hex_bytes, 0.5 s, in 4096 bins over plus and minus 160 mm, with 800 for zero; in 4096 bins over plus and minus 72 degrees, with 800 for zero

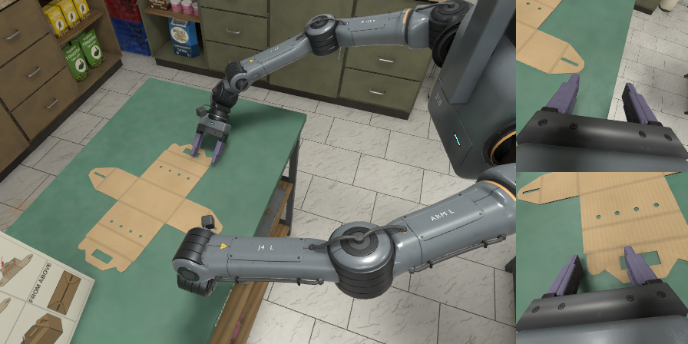R -193 900 827, -35 67 -66, -88 0 47, 69. L -96 827 464, 16 67 73, 98 0 -22, 70. Base. Camera 919, -1 77 64, 100 2 0

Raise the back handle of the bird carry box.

8007FA8038008008007F9800800800800800800416800800800
